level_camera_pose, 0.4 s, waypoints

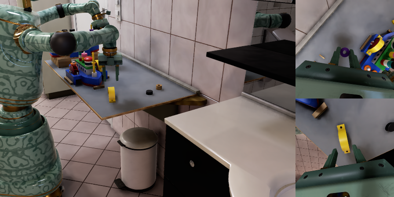R -171 460 1274, 1 100 0, 98 0 19, 48. L -255 369 1773, 41 88 -25, -52 0 -85, 27. Base. Camera 1331, 1 40 91, 100 -2 0
R457615569501600500598500519048 L436592693541588475448500415027 B500500500

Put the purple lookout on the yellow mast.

L433581659535588467432500426024
